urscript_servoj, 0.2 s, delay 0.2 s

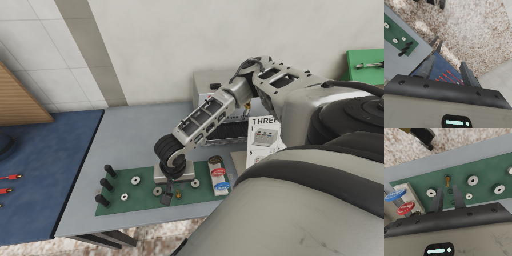R joints 71 45 -111 126 58 -72 123, 286 -151 842, 0 0 -100, 57 82 0, 23. L joints 116 79 -89 121 109 -110 46, 320 329 1159, 1 0 -100, 0 100 0, 61. Torso joints 474. Base. Head -42 47. Camera 99 -53 1347, 51 -45 -73, -66 -75 0
servoj([1.2459, 0.7890, -1.9290, 2.1924, 1.0146, -1.2542, 2.1441]) # right
rq_move(202) # right
servoj([2.0281, 1.3744, -1.5475, 2.1194, 1.9035, -1.9154, 0.8014]) # left
rq_move(114) # left
set_torso([0.474])
set_base([0.000, 0.000, 0.0000])
set_head([-0.7261, 0.8213])

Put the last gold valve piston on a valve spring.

servoj([1.1846, 0.7443, -1.9781, 2.1141, 0.9356, -1.1906, 2.1634]) # right
set_base([0.000, 0.000, 0.0002])
set_head([-0.7234, 0.8213])
